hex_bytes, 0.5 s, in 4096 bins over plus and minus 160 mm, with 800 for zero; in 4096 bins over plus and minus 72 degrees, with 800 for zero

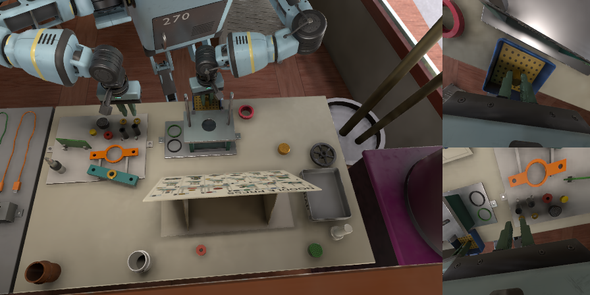R -263 723 475, 0 100 0, -100 0 -8, 17. L -23 836 605, -1 100 0, -96 -1 -28, 17. Base. Camera 866, 3 90 44, 100 -4 0

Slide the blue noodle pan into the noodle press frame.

800800800800800800D7C800800800800800800B88800800800
